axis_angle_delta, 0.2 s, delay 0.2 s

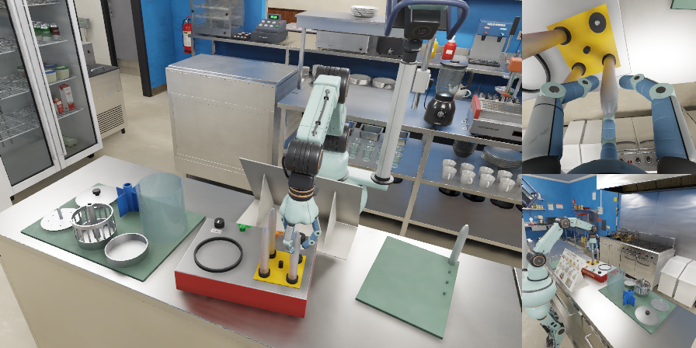R 589 59 221, 0 0 -100, 60 80 0, 32, tips 0 -24 146, 21 12 147, -20 12 146. Base. Camera 1302 254 852, -80 -33 -50, -40 91 3

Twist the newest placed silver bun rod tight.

position: 0.0 0.0 0.0; rotation: -0.07 0.02 -1.00 0.2; gripper: 1.8; thumb: 0.0 0.7 0.0; index: -0.7 -0.4 -0.1; middle: 0.6 -0.3 0.0
base: 0.0 0.0 0.0
